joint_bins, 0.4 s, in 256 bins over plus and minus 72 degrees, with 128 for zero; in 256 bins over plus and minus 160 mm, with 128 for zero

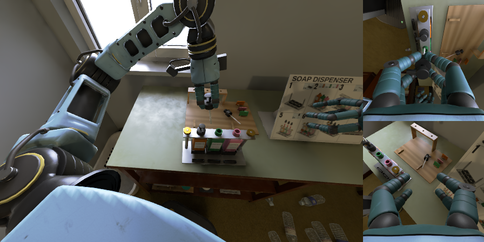R joints 76 68 -61 95 -61 68 -132, 540 -230 250, 30 70 -65, 91 -41 -2, 50, tips 19 -33 131, 19 33 131, -19 33 131, -19 -33 131. L joints 91 38 -58 110 -75 105 96, 404 82 291, 4 -26 -96, 94 33 -5, 4, tips 19 9 130, 19 -12 130, -19 -13 131, -19 11 130. Torso joints 600. Base. Camera 123 33 535, 57 28 -77, 44 -90 0

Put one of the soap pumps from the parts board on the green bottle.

128 128 128 128 128 128 129 116 128 128 128 128 128 128 128 128 128 128 128 128 149 106 96 104 135 123 135 0 128 128 128 128 128 128 128 128 128 128 128 128 127 128 128 128
